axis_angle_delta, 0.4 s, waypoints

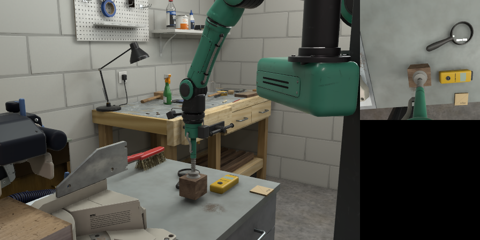R 462 266 877, 0 0 -100, 71 -71 0, 0. Camera -569 476 1272, 97 -16 -20, -16 -99 -1

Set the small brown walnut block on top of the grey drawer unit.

position: -0.1 0.0 -1.9; rotation: 0.77 -0.63 -0.08 0.2
